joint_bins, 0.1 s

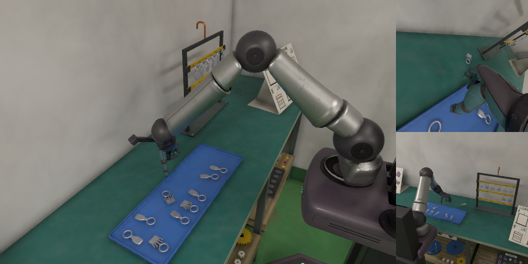R joints -12 53 6 81 -52 49 110, 633 64 837, -5 4 -100, 53 -85 -6, 53, tips 16 0 125, 15 91 124, 6 44 74, -10 40 67, -22 39 60. Torso joints 675. Base. Camera 148 719 1496, 40 -74 -54, -89 -46 -1

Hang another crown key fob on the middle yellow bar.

129 125 126 133 120 122 120 104 128 131 124 129 122 119 128 128 128 128 128 128 128 128 128 128 128 128 128
